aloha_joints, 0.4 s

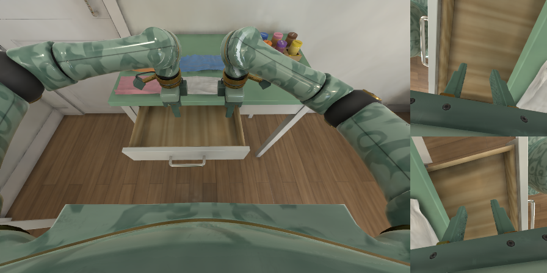R joints 76 22 -67 100 119 -135 30, 482 -84 894, 0 -1 -100, -100 -1 0, 41. L joints 94 29 -90 101 118 -107 18, 483 99 892, -1 0 -100, 100 2 -1, 40. Torso joints 269. Base. Head 0 62. Camera 159 0 1285, 47 0 -88, 0 -100 0
[1.633, 0.501, -1.567, 1.767, 2.056, -1.864, 0.307, 0.36, 1.322, 0.392, -1.168, 1.752, 2.082, -2.360, 0.529, 0.37, 0.269, 0.000, 0.000, 0.000, -0.001, 1.081]

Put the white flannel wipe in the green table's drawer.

[1.634, 0.500, -1.567, 1.767, 2.056, -1.864, 0.307, 0.36, 1.322, 0.393, -1.168, 1.752, 2.083, -2.360, 0.529, 0.37, 0.269, 0.035, 0.001, -0.001, 0.000, 1.080]
